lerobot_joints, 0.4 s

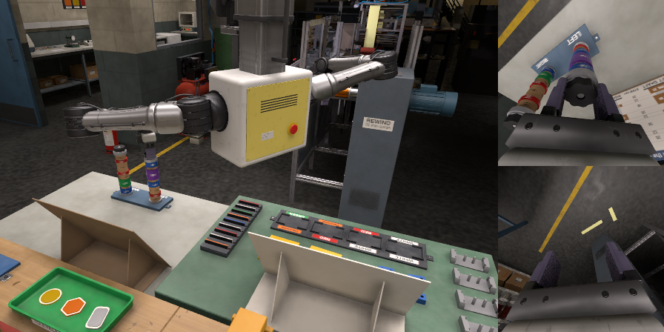R joints 57 117 -64 114 106 -80 103, 250 -600 414, 2 8 -100, 97 -24 0, 76. L joints 82 48 -99 111 80 -78 -41, 474 216 258, 0 -1 -100, -96 27 0, 46. Torso joints 465. Base. Camera -846 723 865, 70 -56 -44, -62 -79 2
{"right_j1.pos": 57.4, "right_j2.pos": 117.1, "right_j3.pos": -64.3, "right_j4.pos": 114.3, "right_j5.pos": 106.4, "right_j6.pos": -79.5, "right_j7.pos": 102.7, "right_grip.pos": 81, "left_j1.pos": 82.2, "left_j2.pos": 48.0, "left_j3.pos": -98.5, "left_j4.pos": 111.3, "left_j5.pos": 79.7, "left_j6.pos": -78.3, "left_j7.pos": -41.0, "left_grip.pos": 49, "t1.pos": 464.9, "forward.pos": 0.0, "left.pos": 0.0, "turn_left.pos": 0.0}

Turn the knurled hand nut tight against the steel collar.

{"right_j1.pos": 57.4, "right_j2.pos": 117.0, "right_j3.pos": -64.2, "right_j4.pos": 114.2, "right_j5.pos": 106.4, "right_j6.pos": -79.6, "right_j7.pos": 102.8, "right_grip.pos": 81, "left_j1.pos": 84.2, "left_j2.pos": 47.5, "left_j3.pos": -101.1, "left_j4.pos": 110.8, "left_j5.pos": 80.6, "left_j6.pos": -77.3, "left_j7.pos": -94.9, "left_grip.pos": 36, "t1.pos": 464.8, "forward.pos": 0.1, "left.pos": 0.1, "turn_left.pos": 0.0}
